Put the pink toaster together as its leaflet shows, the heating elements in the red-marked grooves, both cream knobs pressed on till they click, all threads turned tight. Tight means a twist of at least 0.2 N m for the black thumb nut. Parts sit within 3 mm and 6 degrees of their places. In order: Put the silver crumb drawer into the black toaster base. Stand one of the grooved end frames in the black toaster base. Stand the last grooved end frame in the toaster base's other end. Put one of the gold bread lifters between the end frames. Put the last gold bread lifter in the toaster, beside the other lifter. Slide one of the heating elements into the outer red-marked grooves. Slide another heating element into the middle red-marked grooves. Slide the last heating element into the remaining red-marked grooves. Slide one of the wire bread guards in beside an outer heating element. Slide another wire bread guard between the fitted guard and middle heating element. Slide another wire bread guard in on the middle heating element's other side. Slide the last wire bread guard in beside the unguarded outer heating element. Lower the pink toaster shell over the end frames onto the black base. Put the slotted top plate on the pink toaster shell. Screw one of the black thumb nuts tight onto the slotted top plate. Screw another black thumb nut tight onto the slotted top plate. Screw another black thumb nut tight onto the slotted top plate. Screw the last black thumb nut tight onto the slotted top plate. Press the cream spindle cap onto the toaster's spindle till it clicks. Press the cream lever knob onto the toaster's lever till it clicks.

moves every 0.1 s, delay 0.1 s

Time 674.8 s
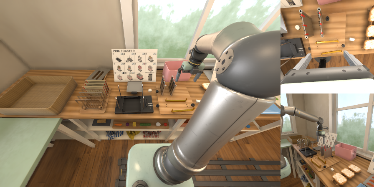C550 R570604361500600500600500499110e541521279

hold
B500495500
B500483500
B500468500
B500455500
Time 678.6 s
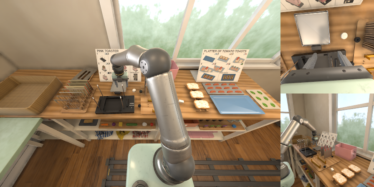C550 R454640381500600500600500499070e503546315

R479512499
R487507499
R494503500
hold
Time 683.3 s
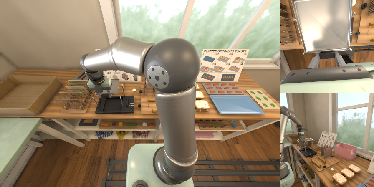C550 R441614338500600500600500502049e509525285

hold
R500493500
R500484499
R501472494
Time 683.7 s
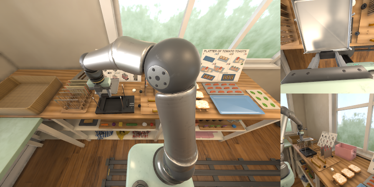C550 R441611337500600500600500502049e509525284

R501465487500499500500
R502471475
R502485463500499500500
R502502452500498500500
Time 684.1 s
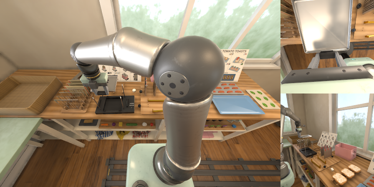C550 R442600327500600500600500503049e514521275

R503516446
R503524445500498500500
R503529447
R503536452500499500500
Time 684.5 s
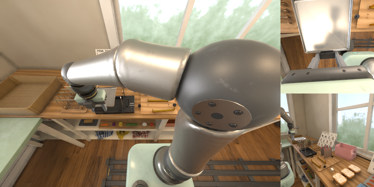C550 R443609303500600500600500505049e518519265

R502543459500499500500
R502551470500499500500
R501556481500499500500
R500558490
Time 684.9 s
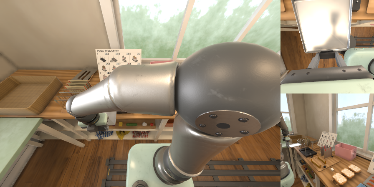C550 R443631289500600500600500507049e513520267

R500558496
R500553499
R500545500
R501532504
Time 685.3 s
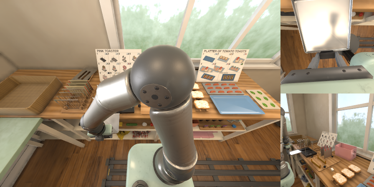C550 R443655288500600500600500507049e500526278

R501521508
R500511510
R500503511
hold
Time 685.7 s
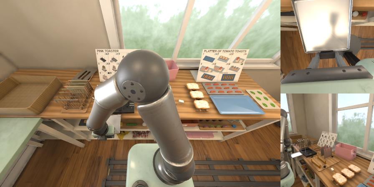C550 R444661292500600500600500507049e496529283

R500499502
hold
hold
R500500504
R501500507
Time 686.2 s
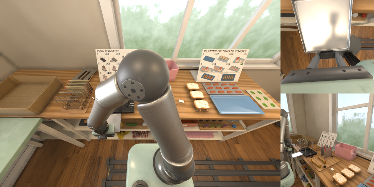C550 R444661293500600500600500507049e496529283

R502500506
R503499503
R502499503
R500500505500501500500
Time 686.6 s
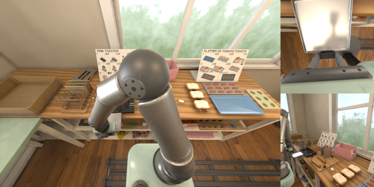C550 R445661295500600500600500507049e497529284

R495500506500503500500
R493500506500505500500
R495500504
R498500502501501500500
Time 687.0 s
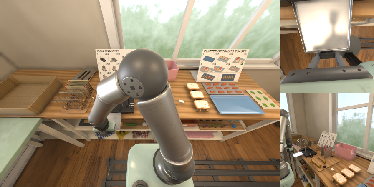C550 R443661297500600500600500502049e495530285

hold
hold
R500499506
R499499515
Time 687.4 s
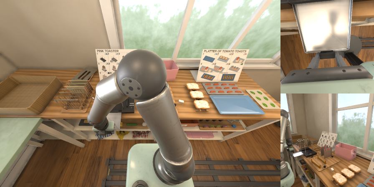C550 R442661298500600501600500502049e495530285

R499500529
R499500539
R499500543
R499500541
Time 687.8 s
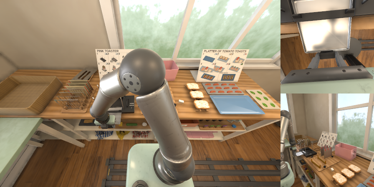C550 R442661312500600500600500502049e496533292

R499500533
R499500525
R499500519
R499500516
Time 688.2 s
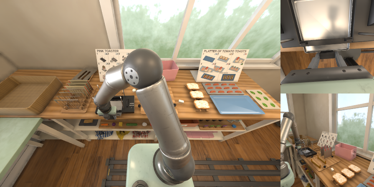C550 R442661325500600500600500502049e496536298

R500500513
R500500510
R500500506
hold
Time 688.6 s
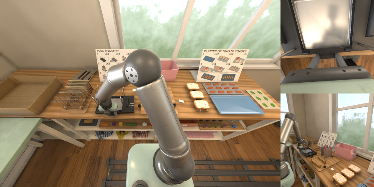C550 R442661330500600500600500502049e496537300

hold
hold
R500500503500500500513
hold
hold
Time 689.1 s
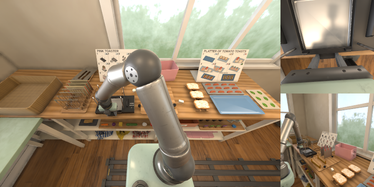C550 R442661331500600500600500502062e497537301

hold
R500496500e504499500
R500490500e507496498
R500477500
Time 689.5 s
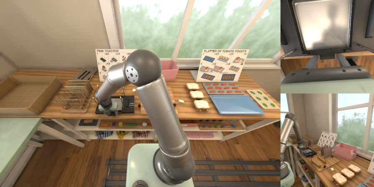C550 R442660331500600500600500502062e498536300

R500462500
R500450501
R500443502
R503442510
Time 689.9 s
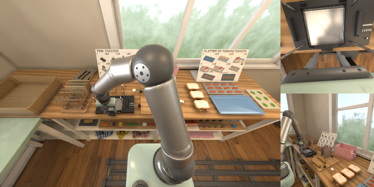C550 R442642331500600500600500502062e506529292

R507445520
R510452532500500500472
R513462543
R517473551500501500500
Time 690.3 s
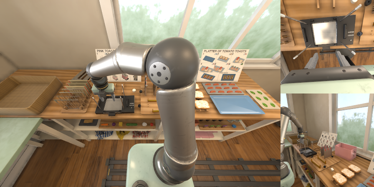C550 R445618342500600501600500502041e511526289

R522483555
R528490554
R535496550500501500500
R542501544
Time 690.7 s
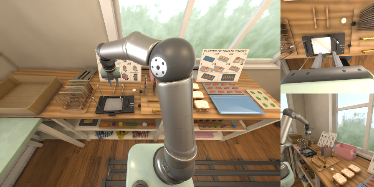C550 R457611365500600500600500501034e514530299

R548505539
R551509533
R554512528500501500500
R554514523
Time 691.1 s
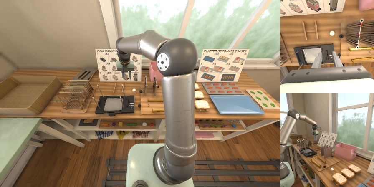C550 R478614381499600500600501500034e521532304

R552515519e521504509
R547515515
R539513511500501499500
R527509507
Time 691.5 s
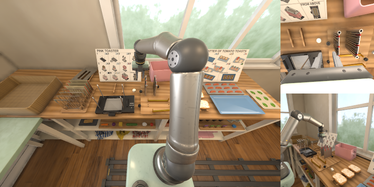C550 R500620388499600500600501499034e529533307

R517506504
R510503502
hold
hold
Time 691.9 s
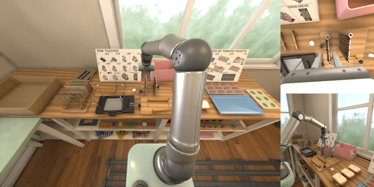C550 R507623390500600500600500499034e531534308

hold
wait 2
R499500500
hold
hold
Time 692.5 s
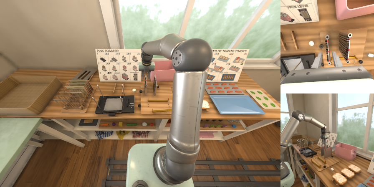C550 R507623390500600500600500499034e530534308

hold
R501507500
R501515500
R501523500
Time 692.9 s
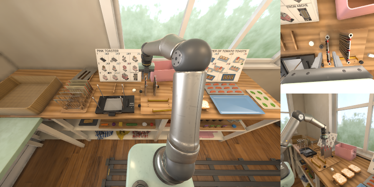C550 R507626390500600500600500499034e531534309

R500526500
R500522500
R500515500
R500508500
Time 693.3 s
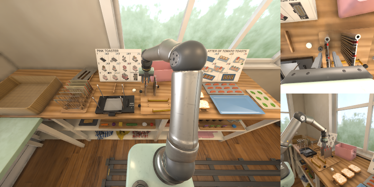C550 R507635390500600500600500499034e530537312

R500504500
R500501500
hold
R500500500500501501466
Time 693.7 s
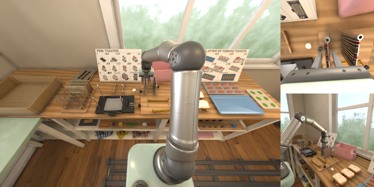C550 R507636390500600500600500499034e530537312

R500501500
R500501500500500500500
hold
R500501500
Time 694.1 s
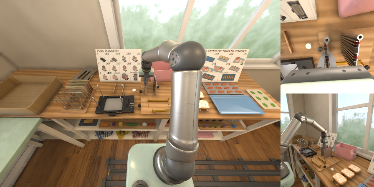C550 R507636390500600500600500498011e530537312

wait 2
R500494500
R500484500
R500468500
R500454500
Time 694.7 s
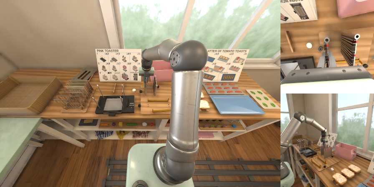C550 R507629390500600500600500498011e531535309

R497444498
R493441494
R483445486
R474450478500499500500
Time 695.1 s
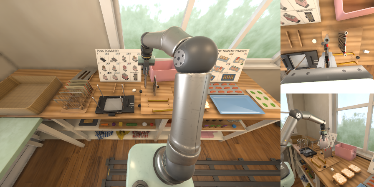C550 R504604387499600500600501498011e529530301

R466457472
R462465468500499500500
R457474465
R455480462500499500500
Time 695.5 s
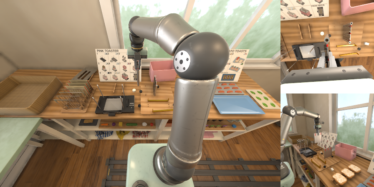C550 R487589373500600500600500500011e525525291

R455488463
R457496465500499500500
R464501470
R472503476499499500500
